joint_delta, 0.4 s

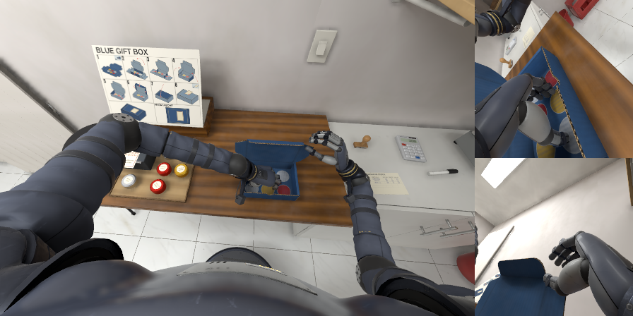R joints 11 17 4 67 143 -85 -99, 503 -194 1068, 33 94 -4, 10 0 100, 25, tips 15 29 124, 21 71 125, 4 67 125, -12 68 122, -27 69 109. L joints 68 19 -115 94 45 -25 11, 424 -60 877, 18 -1 -98, -6 100 -2, 76, tips 13 -1 124, 20 -92 125, 4 -92 125, -12 -94 122, -28 -95 107. Torso joints 848. Base. Head 7 57. Camera 116 9 1546, 54 6 -84, 11 -99 0

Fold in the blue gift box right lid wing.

R501595476503441657862502t500497501i500498500m500501501r500501500l500501500 L495495492485504504495501t502500500i501499500m500500500r500500500l500500499 T499 B500500500 E500500
